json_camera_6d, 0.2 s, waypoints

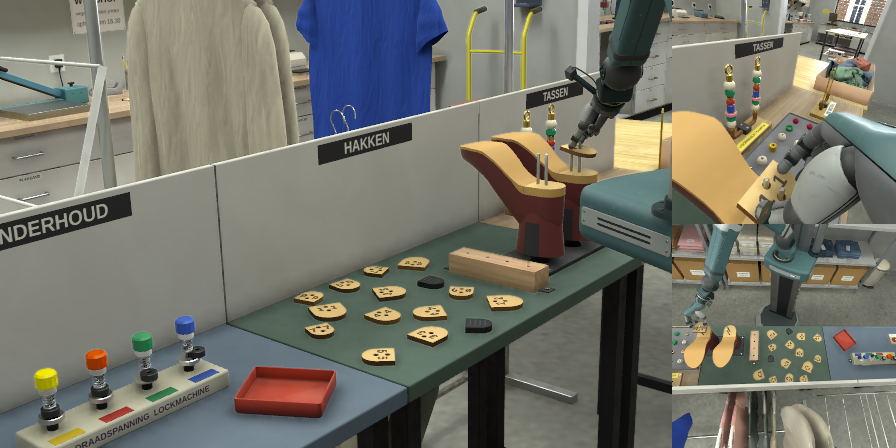R 520 -178 1975, -40 75 53, 57 -25 78, 21, tips 16 22 124, 16 72 125, 6 43 75. Base. Camera 1440, -4 -96 -28
{"arm": {"position": [0.520, -0.178, 1.975], "rotation": [-0.717, -0.617, 0.324, 0.568, -0.250, 0.784], "gripper": 0.021, "thumb": [0.016, 0.022, 0.124], "index": [0.016, 0.072, 0.125], "middle": [0.006, 0.043, 0.075]}, "base": [0.000, 0.000, 0.000]}

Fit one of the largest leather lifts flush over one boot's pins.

{"arm": {"position": [0.521, -0.158, 1.981], "rotation": [-0.717, -0.617, 0.324, 0.568, -0.248, 0.785], "gripper": 0.022, "thumb": [0.015, 0.021, 0.124], "index": [0.014, 0.073, 0.126], "middle": [0.006, 0.044, 0.075]}, "base": [0.000, 0.000, 0.000]}
